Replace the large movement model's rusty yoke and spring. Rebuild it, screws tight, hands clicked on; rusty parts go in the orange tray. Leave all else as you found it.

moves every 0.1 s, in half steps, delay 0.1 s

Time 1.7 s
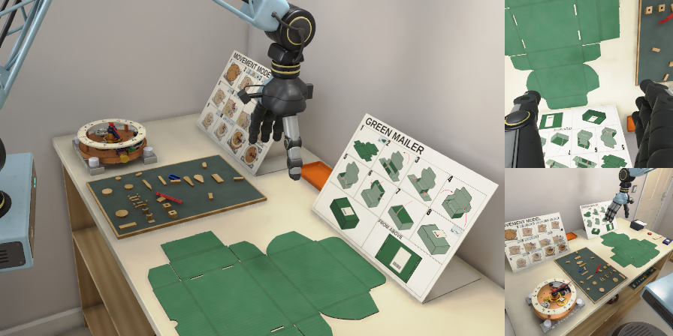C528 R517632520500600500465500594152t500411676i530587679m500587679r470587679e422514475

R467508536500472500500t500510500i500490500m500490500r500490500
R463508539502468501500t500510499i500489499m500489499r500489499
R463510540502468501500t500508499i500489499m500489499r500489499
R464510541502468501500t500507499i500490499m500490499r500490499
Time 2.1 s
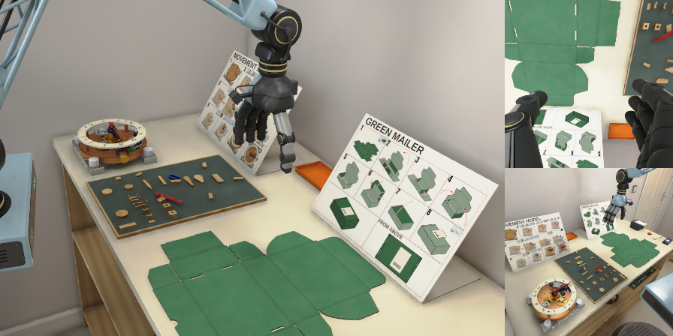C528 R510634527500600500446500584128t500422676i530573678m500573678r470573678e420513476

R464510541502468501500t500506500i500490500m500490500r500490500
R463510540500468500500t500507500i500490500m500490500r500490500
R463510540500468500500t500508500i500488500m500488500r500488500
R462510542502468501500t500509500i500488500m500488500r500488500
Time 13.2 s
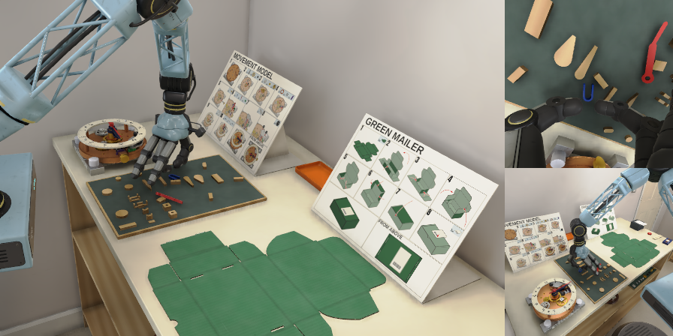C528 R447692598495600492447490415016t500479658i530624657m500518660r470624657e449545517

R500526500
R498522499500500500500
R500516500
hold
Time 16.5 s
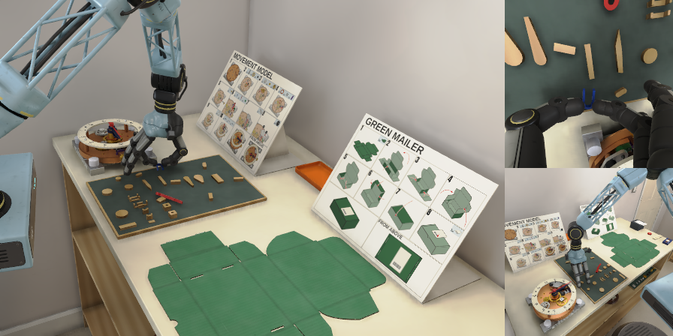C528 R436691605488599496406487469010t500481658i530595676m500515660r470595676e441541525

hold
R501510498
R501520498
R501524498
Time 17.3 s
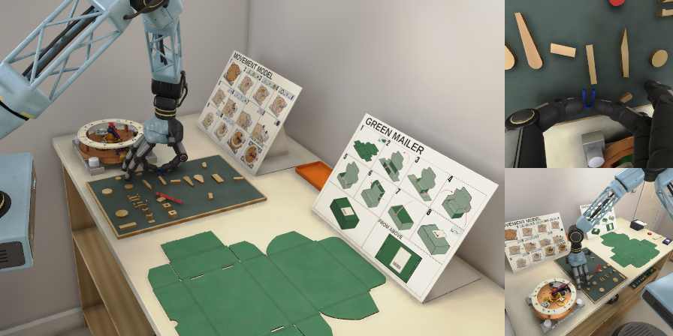C528 R436695605488599496406487468010t500481658i530595676m500515661r470595676e443544527

Rt500498500m500501500
Rt500498500m500502500
Rt500498500m500502500
Rm500502500
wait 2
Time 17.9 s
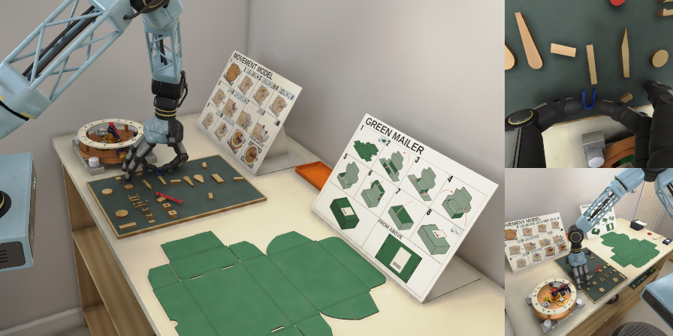C528 R436695605488599496406487468015t500479658i530595676m500518660r470595676e443544527

R500482500
R500466500
R500456500i500510495m500501500r500510495
R501462498i500517491r500517491
R500476500i500520488r500523486
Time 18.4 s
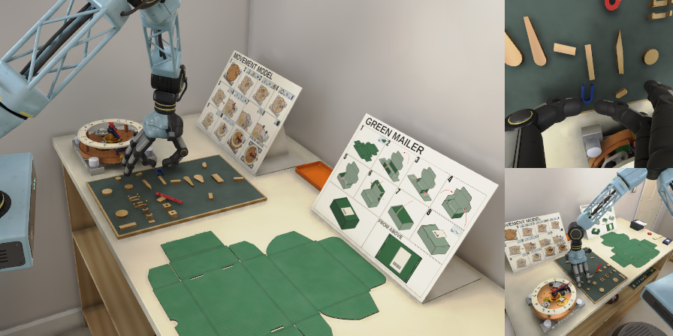C528 R436689605488599497406488468016t500479658i530599674m500518660r470599674e441540523

R500490500i500516489r500519487
Ri500514490r500511492
Ri500510492r500507494
Rr500504496
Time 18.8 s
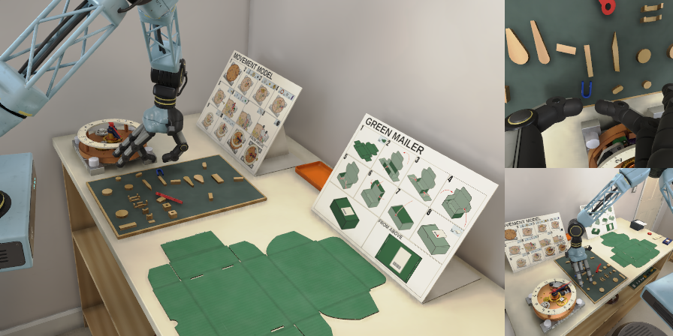C528 R436687605488599496406487468017t500479658i530621660m500519661r470621660e441539523

R500494500i500503497
R500482500r500502498
R501478498i500501499
hold
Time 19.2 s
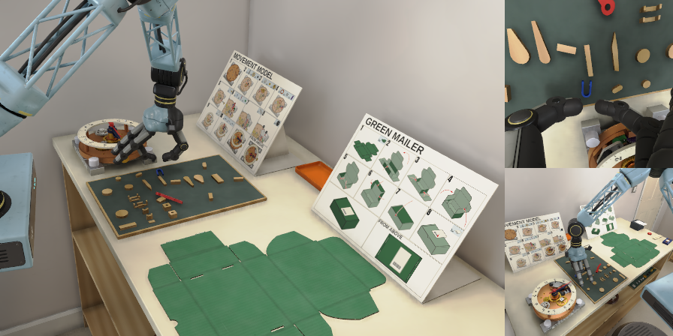C528 R436685605488599496406487468017t500479658i530624657m500519661r470624657e440538522

hold
hold
hold
hold
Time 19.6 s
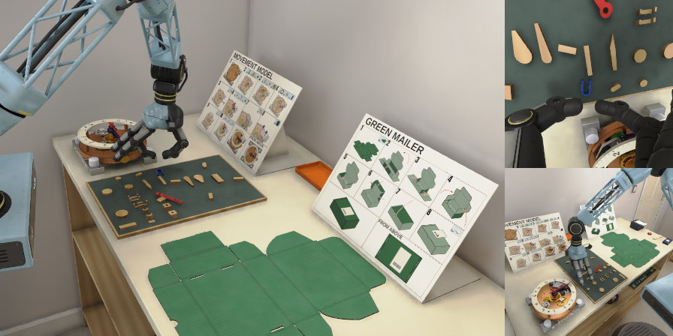C528 R436684605488599496406487468017t500479658i530624657m500519661r470625657e440538522

Rt500492508i500495504m500508507r500495504
Rt500473519i500485512m500530518r500485512
Rt500447521i500474518m500549520r500474518
Rt500439512i500471517m500557511r500471517
Rr500478511
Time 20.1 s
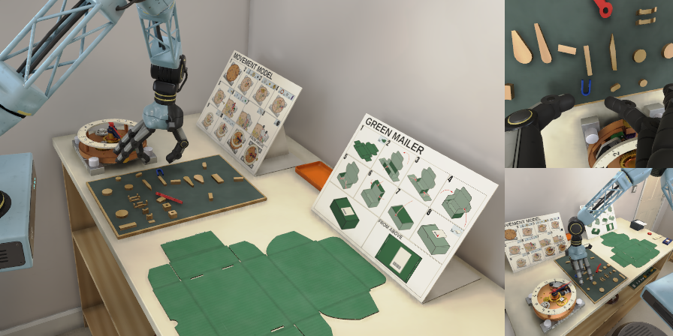C528 R436684605488599496406487468084t500447679i530607670m500555680r470607670e440538522

Ri500488505
Rt500487496m500512497
Rm500508498r500499501
R500498500t500497499i500497501m500501499r500497501
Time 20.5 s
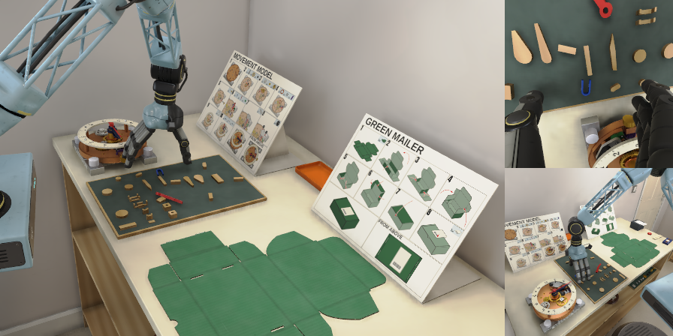C528 R436684605488599496406487468152t500411677i530591678m500587679r470591678e440538522

R500486500t500503499i500494500m500494499r500494500
R500472500t500507499i500491500m500490500r500490500
R500458500t500510500i500490500m500490500r500489500
R500450500t500510499i500490500m500490500r500490500
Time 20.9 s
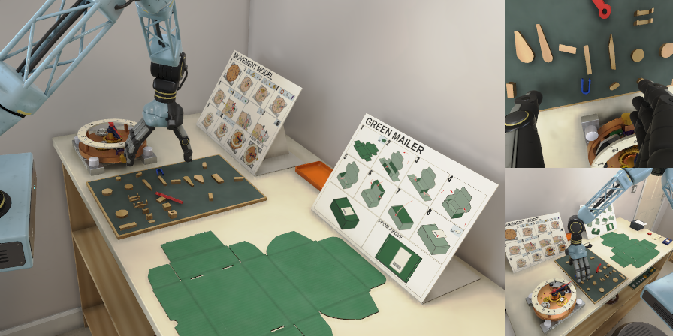C528 R436680605488599497406487468143t500414676i530583678m500581678r470583678e438535519

R497446501500504500500t500509500i500489500m500489500r500490500
R493446501500508500500t500507500i500489500m500489500r500489500
R487446505500520500500t500506500i500489500m500489500r500489500
R480450506500530500500t500507500i500489500m500489500r500489500
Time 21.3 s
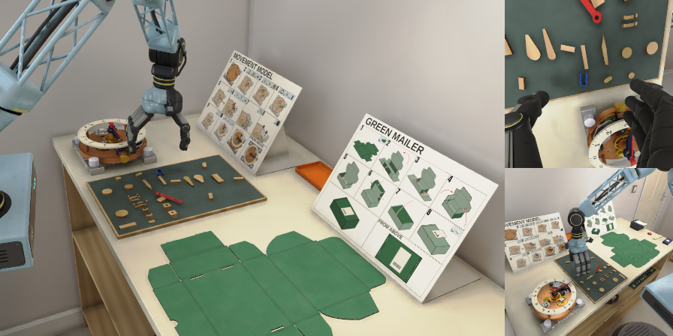C528 R435670605488599497405488472121t500424677i530570678m500568678r470570678e433529515

R472458509500540500500t500508499i500489500m500489500r500489500
R467468510501546498500t500508499i500488500m500489500r500489500
R465480511499550497500t500509499i500488500m500488500r500489500
R465486511499550497500t500509500i500488500m500488500r500488500
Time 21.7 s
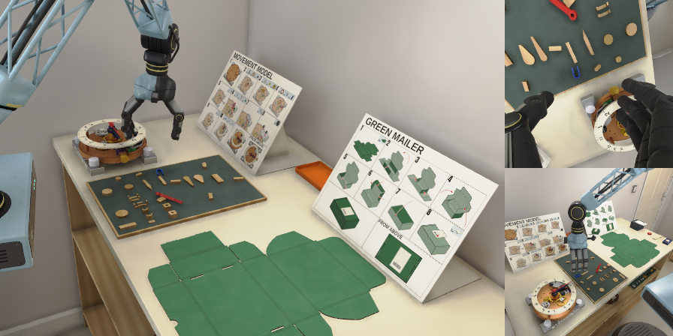C528 R430662607489599501401489501099t500432676i530557678m500555678r470557678e424523515

R465492511499548497500t500510500i500488500m500488500r500488500
R465494511500548500500t500511500i500488500m500489500r500488500
R465496511500548500500t500511500i500488500m500488500r500488500
R467498512499548497500t500510500i500488500m500488500r500488500
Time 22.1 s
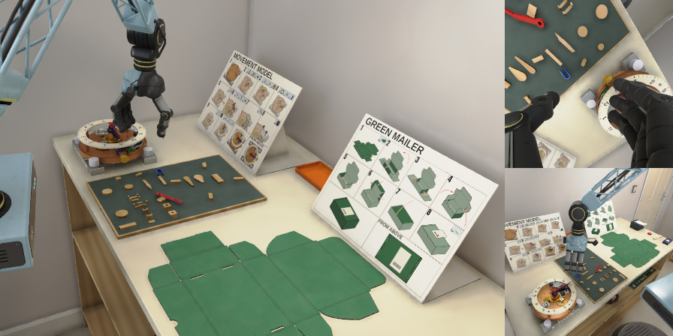C528 R422660609491599504407490535075t500443676i530543678m500541678r470543678e415519517

R465500511499548497500t500510500i500490500m500495500r500489500
R465500511499548497500t500511500i500495500m500495500r500495500
R466500509498548499500t500512500i500496500m500497500r500496500
R465498511498548499500t500512500
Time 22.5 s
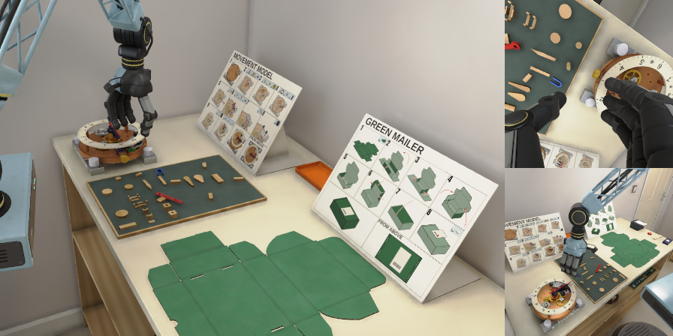C528 R416660612494600506424492564055t500454676i530532678m500533678r470532678e407516520

R464498513498548499500t500508500i500499500m500499500r500499500
R465498511498548499500t500502499i500498499m500498499r500497499
R465500511498550499500t500501500i500499500m500499500r500499500
R465500511498550499500t500504500
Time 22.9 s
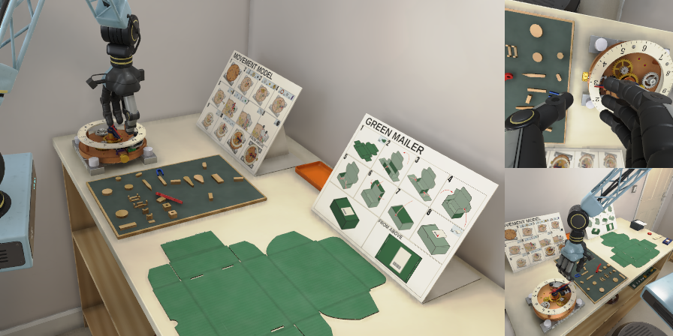C528 R408660614497600506450493586044t500463676i530530678m500530678r470530678e399515524

R464500513498548499500t500503500m500499500r500499500
R466498513498548499500t500506499i500497499m500497499r500497499
R467498512498548499500t500502500i500501500m500501500r500501500
R465500511498548499500t500502500i500501500m500501500
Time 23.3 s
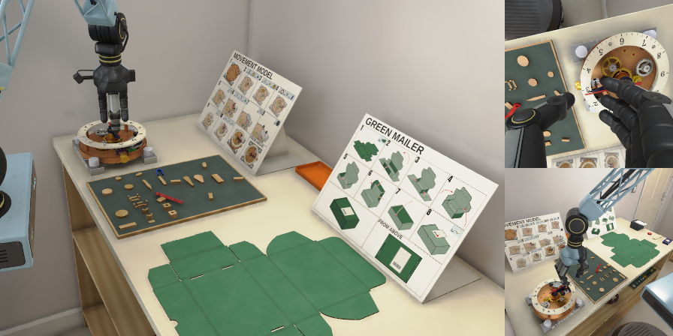C528 R401660617499600505482494598039t500466675i530529678m500529678r470529678e392514527

R465500511498548499500
R464500513497548501500r500501500
R465498511497550501500
R467500512497550501500
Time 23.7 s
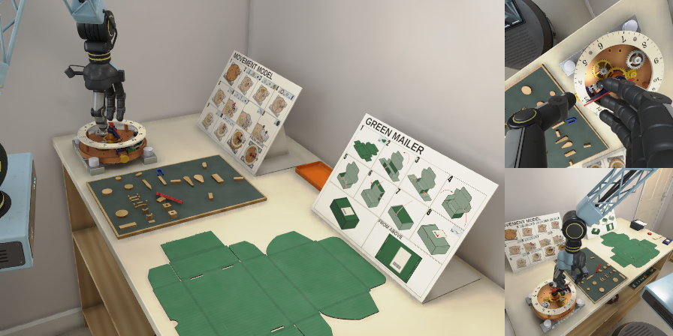C528 R394660619501600504516496599040t500467676i530530678m500530678r470530678e386514530

R466498513498548499500
R466500513497548501500
R465500511499548502500
R465500511499548502500
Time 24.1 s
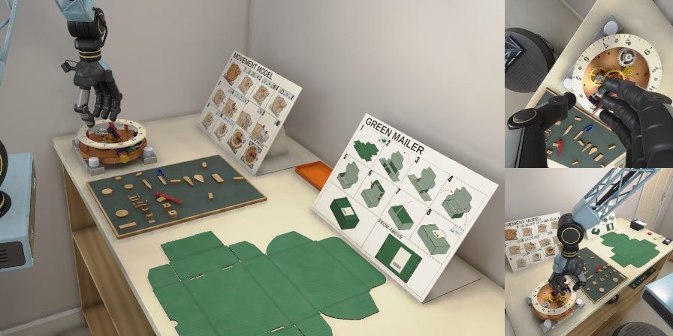C528 R386660621501600502553498585039t500467676i530530678m500530678r470530678e380515533

R465498511499548502500
R464500513497548501500
R469502511497546501500
R472502509499540502500
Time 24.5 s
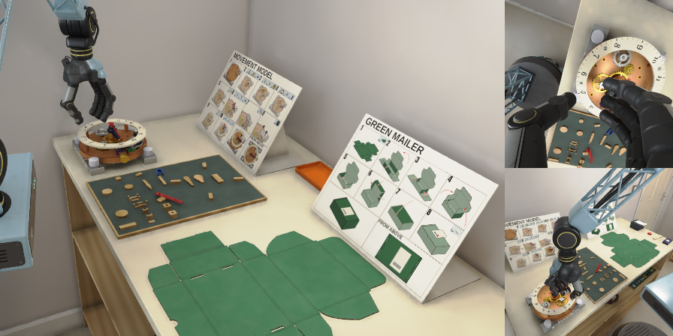C528 R380660624501600500575499566039t500467676i530530678m500530678r470530678e375516536

R482508505502528501500
R490514502500516500500
R496514500
hold
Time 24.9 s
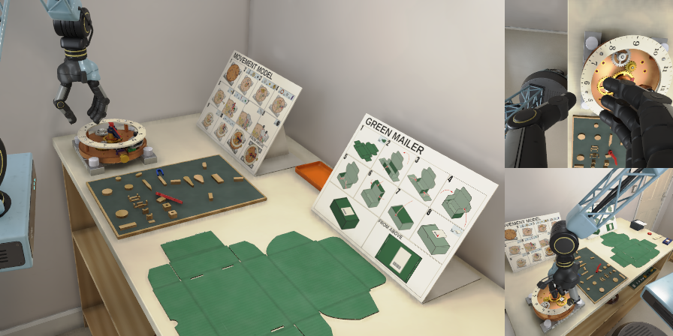C528 R377663625500600500586500551039t500467676i530530678m500530678r470530678e373517538

hold
hold
hold
R499518502
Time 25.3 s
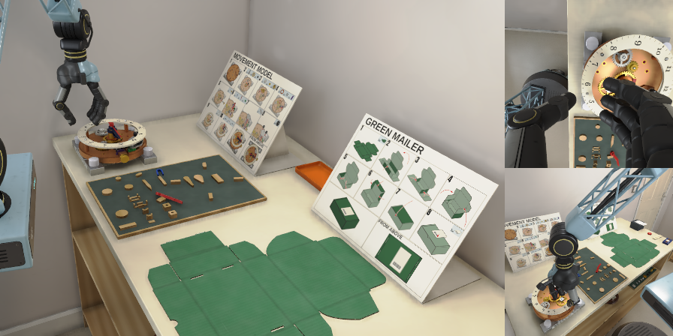C528 R376663625500600500586500551039t500467676i530530678m500530678r470530678e373517538

R497534501
R495546502500502500500
R494544504
R496542500
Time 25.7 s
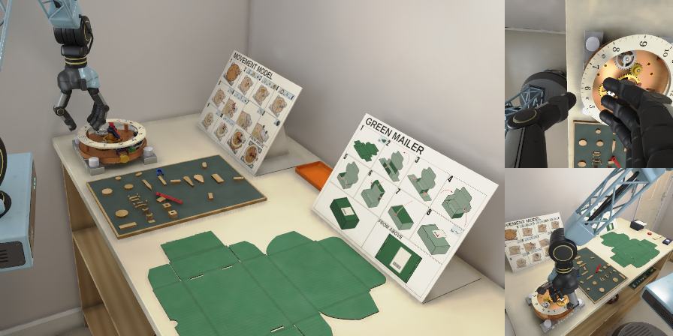C528 R376670625500600499586500551039t500467676i530530678m500530678r470530678e373520543

R497538501
R500530500
R500522500
hold
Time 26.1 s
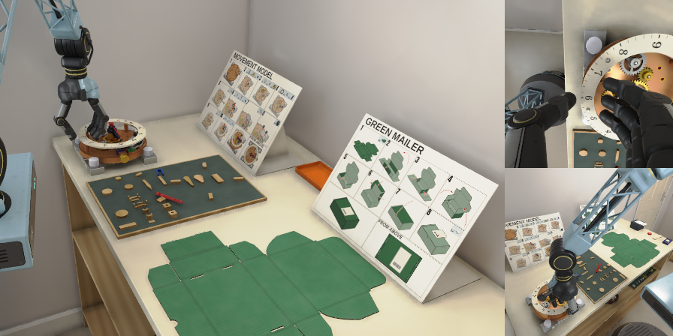C528 R375677625500600500586500550039t500467676i530530678m500530678r470530678e373523547

hold
hold
R500500500t500503500i500497500m500497500r500497500
Rt500504500i500495500m500495500r500495500
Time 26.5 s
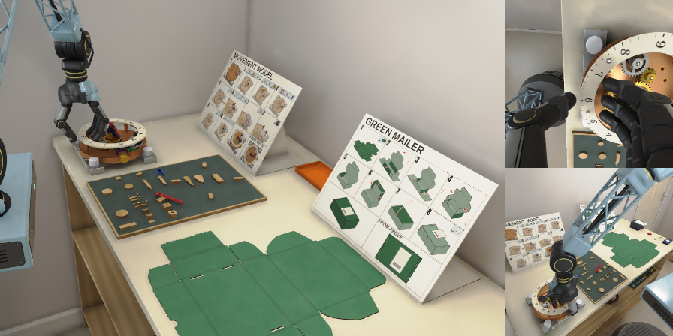C528 R375678625500600500586500550039t500467676i530530678m500530678r470530678e373523548

Rt500504500
Rt500504500i500495500m500495500r500495500
Rt500504500i500495500m500496500r500495500
Rt500504500i500495500m500496500r500495500
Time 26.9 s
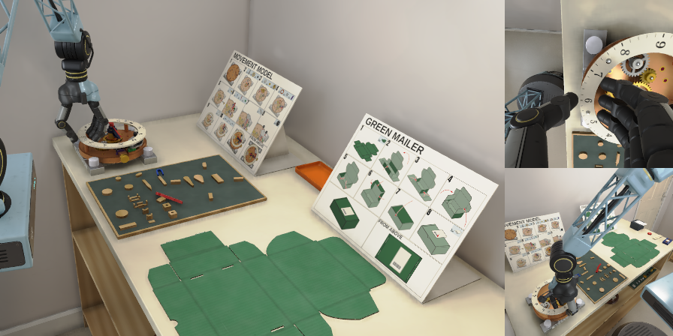C528 R375678626500600500586500550030t500472676i530525678m500525678r470525678e373523548

Rt500501500i500501500m500496500r500499500
Rt500499500i500501500m500496500r500501500
Rm500496500
Rm500496500
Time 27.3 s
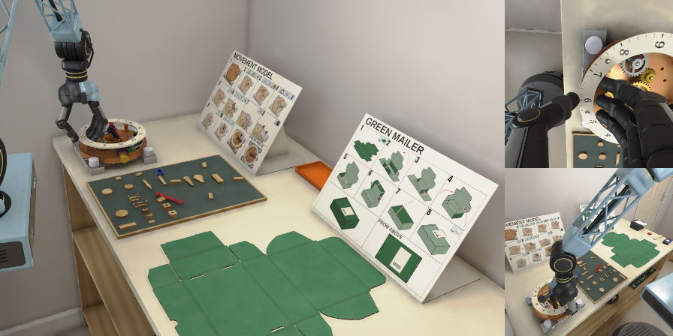C528 R375678626500600500586500550025t500472676i530525678m500520678r470525678e373523548

Rm500496500
Rm500495500
Rt500505499i500496499m500498499r500497499
Rt500517494i500490497m500492497r500490497
Rt500528488i500484495m500486494r500484495
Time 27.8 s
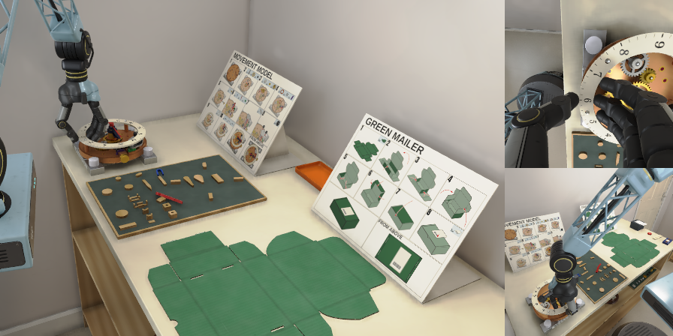C528 R375678626500600500586500550020t500474675i530524678m500517678r470523678e373523548

Rt500530486i500483494m500484493r500483494
Rt500530487i500483494m500483493r500483494
Rt500529487
hold
Ri500483494
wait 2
R500496500
R500494500
R500494500
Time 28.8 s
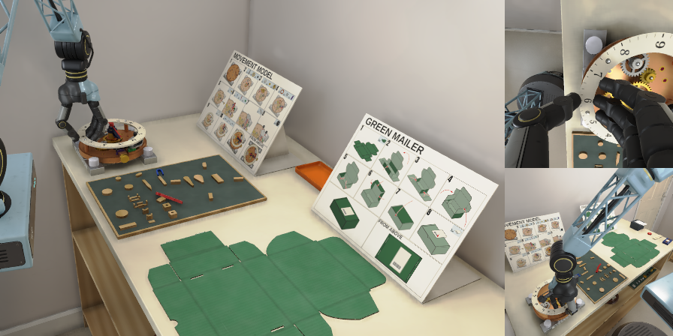C528 R375677626500600500586500550017t500475675i530523678m500516677r470523678e373523547

R498494499
R498494499
R499494497
hold
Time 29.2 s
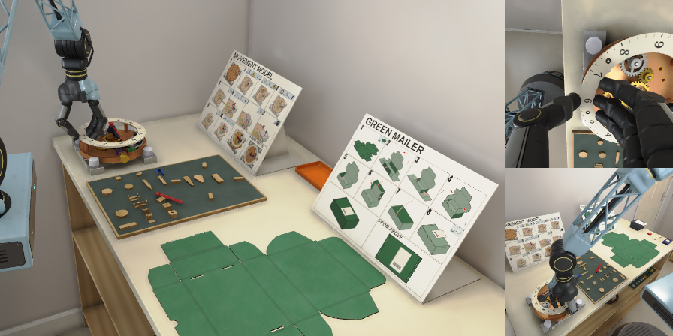C528 R375676626500600500586500550017t500476675i530523678m500516677r470523678e373522547

hold
R500498500
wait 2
R501496498503500499500
R501492498504500500500
R502488496507500499500
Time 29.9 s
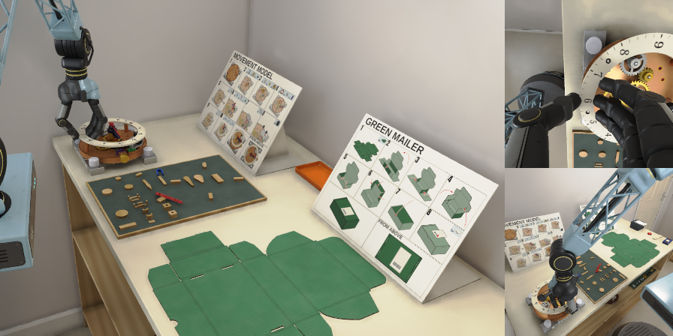C528 R375676626500600501586500550017t500475675i530523678m500516677r470523678e373522546

R501490498
R501494498
hold
hold
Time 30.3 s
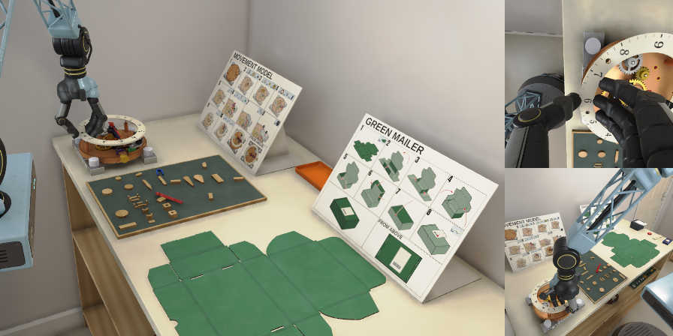C528 R375674625500600503586498550017t500475675i530523678m500516677r470523678e373520544

hold
R505498489
R511498481503500499500
R514498473
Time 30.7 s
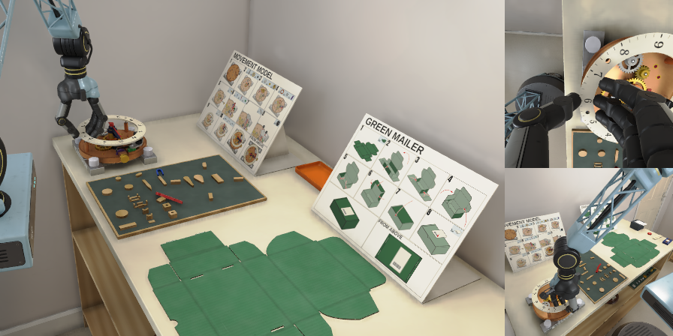C528 R376674624501600503586498550017t500475675i530523678m500516677r470523678e373520543

R513496475
R511490481
R507478490
R502470495
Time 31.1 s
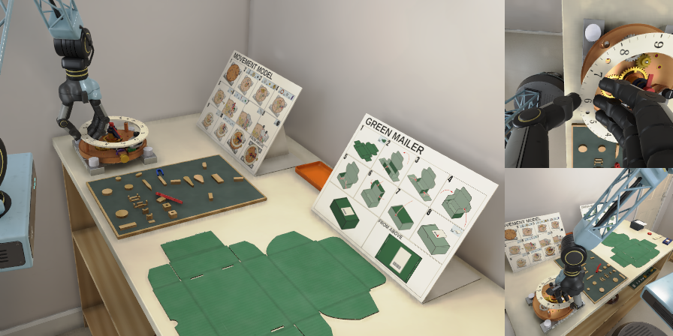C528 R379672620501600504586497550017t500475675i530523678m500516677r470523678e374517539

R501466498
R503464499
R509462495498498499500
R537474479498492499500
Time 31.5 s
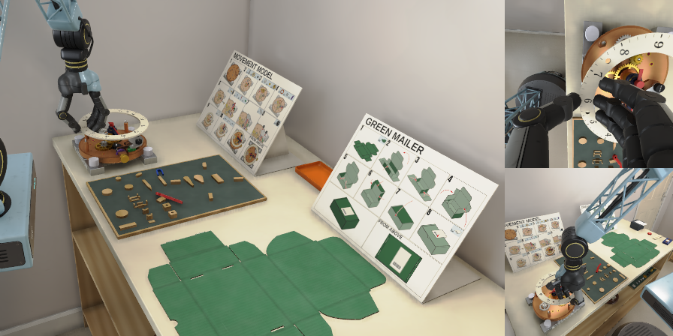C528 R379665619501600504586497551017t500475675i530523678m500516677r470523678e373515534

R571488461498486499500
R598498447498484499500
R607498440499482497500
R607498440499482497500
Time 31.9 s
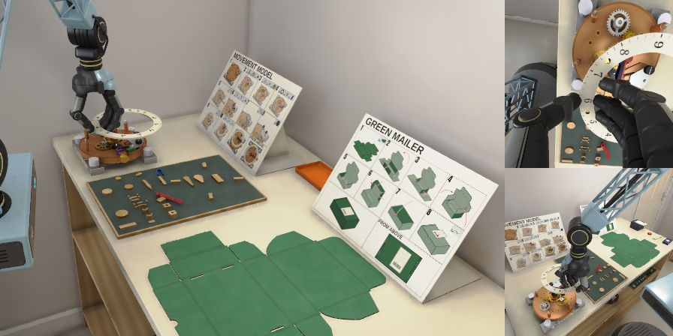C528 R396664610501600503580497560017t500476675i530523678m500516677r470523678e380512528

R607498440499480497500
R609500441499480497500
R609500441499482497500
R609500441499482497500
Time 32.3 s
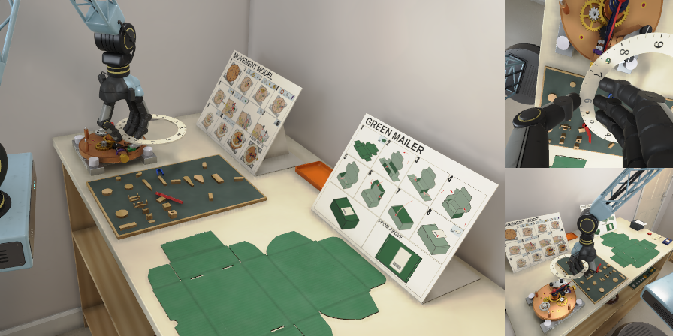C528 R418664598502600503571497570017t500476675i530523678m500516677r470523678e388511521

R607498440499482497500
R607500440499480497500
R607498440500480496500
R607500440500482496500
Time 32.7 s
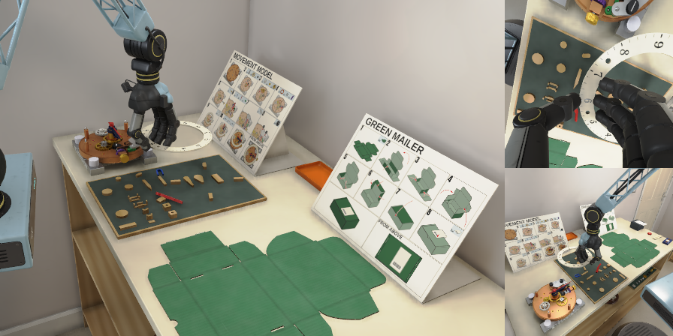C528 R440664586502600503561496579017t500476675i530523678m500516677r470523678e397511516

R604502443499482497500
R594520450499484497500
R579538458499486497500
R550556472499492497500t500528488i500482494m500484494r500482494
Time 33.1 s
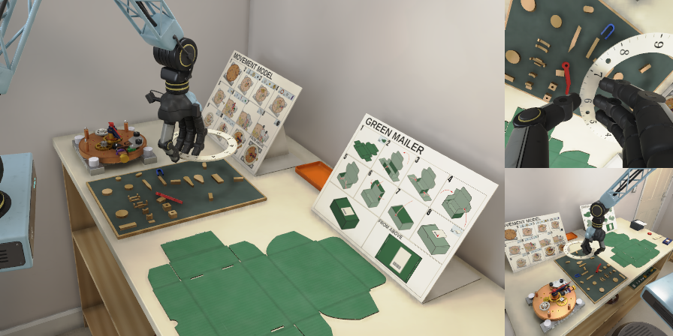C528 R460667576503600503551496586017t500476675i530523678m500516677r470523678e407514513

R526562485499496497500
R507562494
R501550498
R498530499
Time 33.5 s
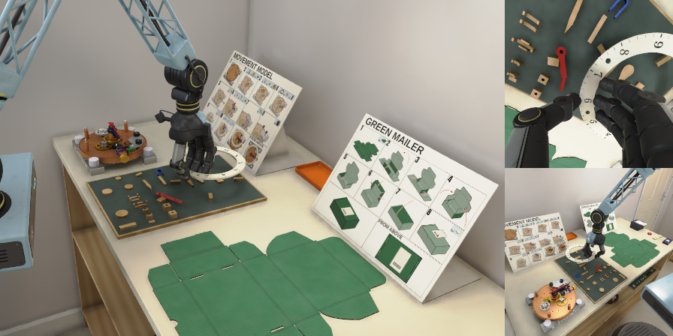C528 R463680574504600502549496587017t500475675i530523678m500516678r470523678e414519519

hold
hold
hold
hold
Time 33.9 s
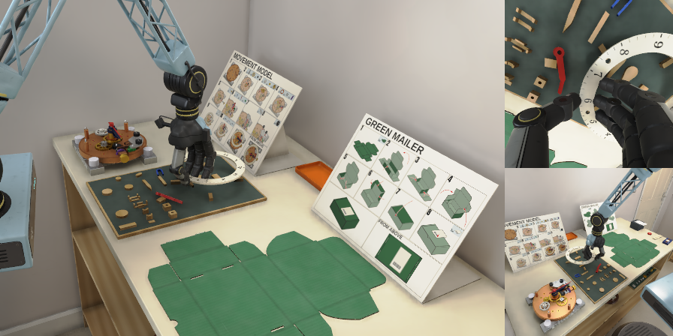C528 R463681574504600502550496587017t500475675i530523678m500516678r470523678e415520519

R500510500
R498522499
R496532498
R496532498503500499500
R496528498
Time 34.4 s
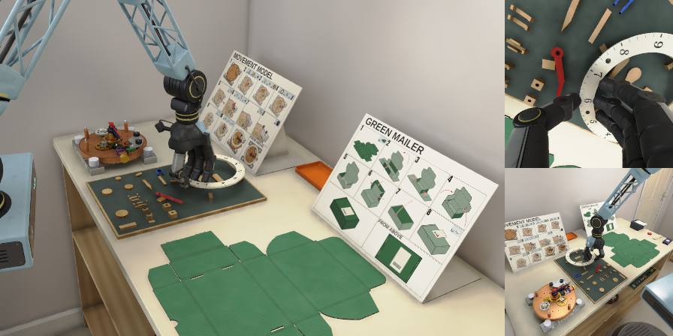C528 R463686574504600502550496587017t500475675i530523678m500516678r470523678e417522522

R496522498
R497516501
R497512501
R500510500
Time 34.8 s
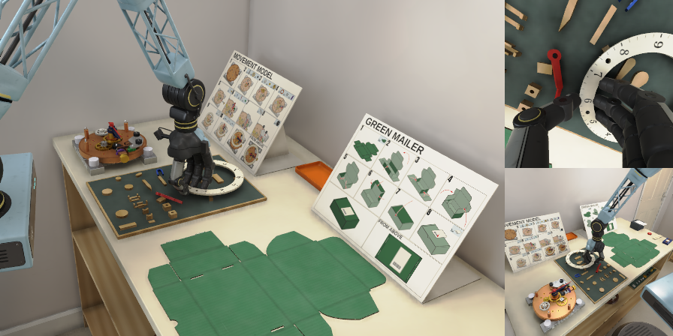C528 R462690574504600503550495587017t500475675i530523678m500516678r470523678e419524524

R500510500
hold
hold
Rt500521492i500486495m500488495r500486495
